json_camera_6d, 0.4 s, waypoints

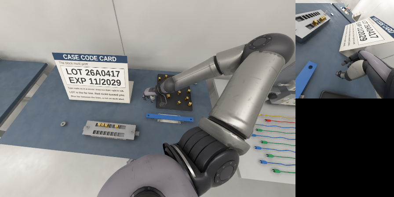R 2 14 648, -7 57 82, -92 -36 18, 11, tips 12 22 105, 13 56 106, 5 36 62, -8 34 55. Base. Head -25 59. Camera 645, 0 -51 -86
{"arm": {"position": [0.002, 0.014, 0.648], "rotation": [-0.397, 0.735, -0.549, -0.915, -0.362, 0.177], "gripper": 0.011, "thumb": [0.012, 0.022, 0.105], "index": [0.013, 0.056, 0.106], "middle": [0.005, 0.036, 0.062], "ring": [-0.008, 0.034, 0.055]}, "base": [0.000, 0.000, 0.000], "head": [-0.429, 1.037]}

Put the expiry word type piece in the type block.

{"arm": {"position": [0.118, -0.037, 0.688], "rotation": [0.090, 0.852, -0.516, -0.996, 0.073, -0.053], "gripper": 0.011, "thumb": [0.012, 0.023, 0.105], "index": [0.012, 0.057, 0.106], "middle": [0.005, 0.036, 0.063], "ring": [-0.008, 0.034, 0.055]}, "base": [0.000, 0.000, 0.000], "head": [-0.429, 1.037]}
